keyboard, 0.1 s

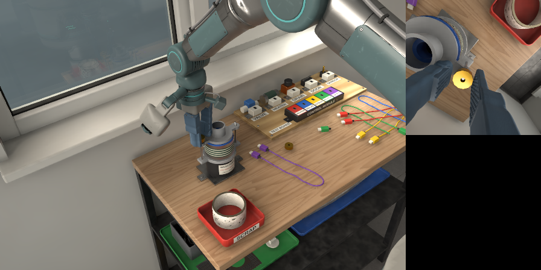R -64 633 795, -1 100 0, -56 0 -83, 31. Camera 783, -5 61 79, 100 8 0

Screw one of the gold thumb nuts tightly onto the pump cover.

> d3 s1 k1 q12
